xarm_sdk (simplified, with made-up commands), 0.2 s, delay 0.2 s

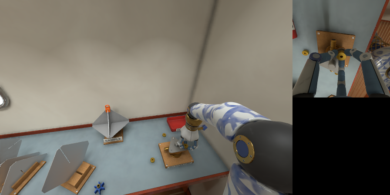R 442 6 105, 0 -1 -100, -100 6 0, 19, tips 0 -17 146, 16 8 146, -14 9 146. Base. Camera 28 165 669, 83 13 -54, 16 -99 0
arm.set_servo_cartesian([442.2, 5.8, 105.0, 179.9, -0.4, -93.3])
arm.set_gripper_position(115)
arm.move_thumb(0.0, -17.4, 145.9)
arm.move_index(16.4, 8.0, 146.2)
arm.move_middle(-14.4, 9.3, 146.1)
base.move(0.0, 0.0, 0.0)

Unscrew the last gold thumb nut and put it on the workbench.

arm.set_servo_cartesian([442.8, 7.4, 105.4, 179.8, -0.3, -82.9])
arm.set_gripper_position(23)
arm.move_thumb(0.0, -1.3, 137.9)
arm.move_index(-3.7, -3.3, 134.1)
arm.move_middle(4.9, -1.5, 135.0)
base.move(-0.1, 0.0, 0.0)
